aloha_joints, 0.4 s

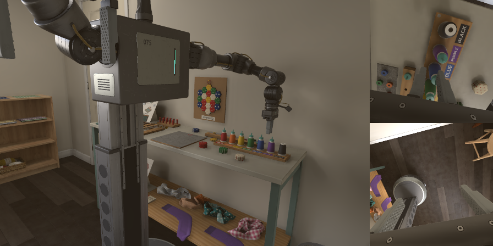R joints -18 134 22 108 -72 39 130, 426 -468 1249, 0 0 -100, 0 -100 0, 110. L joints 77 84 -96 96 -71 -3 101, 357 612 924, 0 0 -100, 0 -100 0, 21. Torso joints 818. Base. Camera 721 -604 1226, -60 77 -22, 79 62 2
[1.340, 1.470, -1.669, 1.672, -1.246, -0.052, 1.763, 0.19, -0.317, 2.347, 0.387, 1.887, -1.262, 0.672, 2.276, 1.00, 0.818, 0.000, 0.000, 0.000]

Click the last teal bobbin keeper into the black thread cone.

[1.199, 1.582, -1.750, 1.602, -1.020, -0.010, 1.585, 0.19, -0.318, 2.347, 0.386, 1.885, -1.261, 0.672, 2.275, 1.00, 0.818, 0.000, 0.000, 0.000]
